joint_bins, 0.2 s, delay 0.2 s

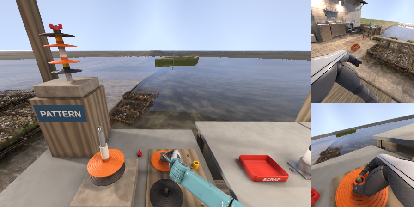R joints 44 21 -41 70 -15 -46 128, 711 -233 35, 68 40 -61, 50 -86 0, 17, tips 15 24 124, 15 68 125, 6 44 72. L joints 8 139 21 138 -87 102 12, 380 423 416, 59 39 -70, 55 -83 0, 96, tips 15 12 123, 21 -106 124, 4 -106 125. Torso joints 245. Base. Head -16 23. Camera 183 -25 604, 89 -25 -39, -27 -96 0

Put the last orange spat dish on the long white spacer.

136 136 130 154 147 106 113 4 128 128 128 128 128 128 128 128 127 128 128 128 128 128 128 128 255 128 128 128 128 128 128 128 128 128 128 128 128 128 128 128
